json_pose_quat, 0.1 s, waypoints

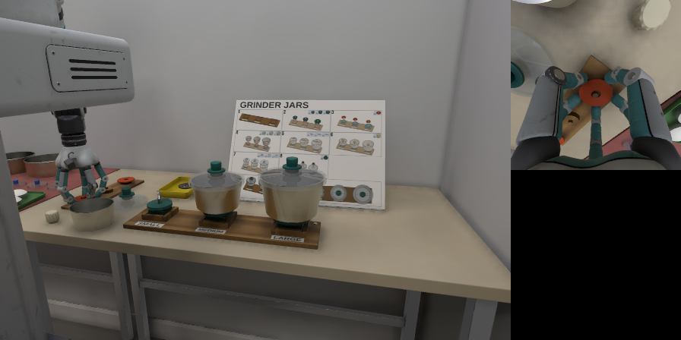R 496 317 27, -1 0 -100, 37 93 0, 53, tips 0 -34 147, 33 -10 147, 20 28 147, -20 28 147, -33 -11 147. Base. Camera -237 -368 346, 93 23 -27, 24 -97 -1
{"arm": {"position": [0.496, 0.317, 0.027], "rotation": [0.003, -0.187, -0.982, 0.001], "gripper": 0.053, "thumb": [0.000, -0.034, 0.147], "index": [0.033, -0.010, 0.147], "middle": [0.020, 0.028, 0.147], "ring": [-0.020, 0.028, 0.147], "little": [-0.033, -0.011, 0.147]}, "base": [0.000, 0.000, 0.000]}

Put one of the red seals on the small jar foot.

{"arm": {"position": [0.496, 0.316, 0.027], "gripper": 0.036, "thumb": [0.000, -0.031, 0.147], "index": [0.029, -0.010, 0.147], "middle": [0.018, 0.025, 0.147], "ring": [-0.018, 0.025, 0.147], "little": [-0.029, -0.010, 0.147]}, "base": [0.000, 0.001, 0.000]}
